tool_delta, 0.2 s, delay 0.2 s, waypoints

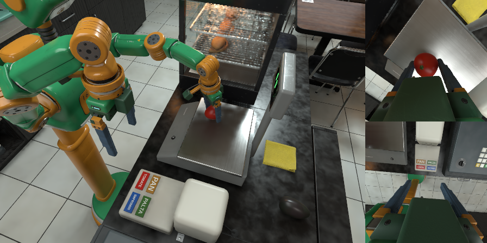R -131 401 301, 0 100 0, -32 0 -95, 80. L 123 619 569, 19 98 8, 46 -2 -89, 61. Camera 767, 1 76 65, 100 -1 0

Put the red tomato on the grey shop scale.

R500500500500500500500 L496499522500500499498
